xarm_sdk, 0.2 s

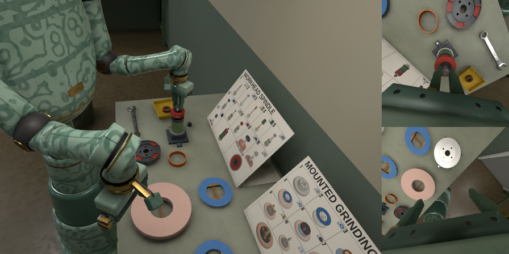R 468 -239 279, 0 0 -100, 0 -100 0, 110. L 343 296 180, 0 1 -100, -97 26 0, 18. Base. Camera 684 -469 811, -25 70 -67, 92 39 6
right.set_servo_cartesian([468.4, -238.7, 278.5, -180.0, 0.0, 0.0])
right.set_gripper_position(850)
left.set_servo_cartesian([343.5, 296.1, 179.6, 179.7, 0.5, -104.9])
left.set_gripper_position(141)
base.move(0.0, 0.0, 0.0)

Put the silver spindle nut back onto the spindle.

right.set_servo_cartesian([468.6, -238.5, 278.4, -180.0, 0.0, 0.0])
left.set_servo_cartesian([344.0, 296.1, 179.5, 179.7, 0.5, -115.9])
left.set_gripper_position(3)
